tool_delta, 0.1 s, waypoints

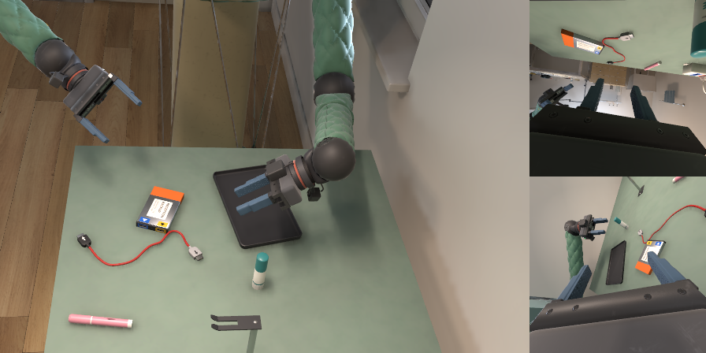R -216 918 1141, 77 30 -56, -60 65 -47, 100. L 65 953 956, -84 53 -12, 9 -8 -99, 48. Camera 1909, 8 68 73, 99 -12 0

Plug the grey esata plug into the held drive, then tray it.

R477512554492468514500 L499496529517528513500
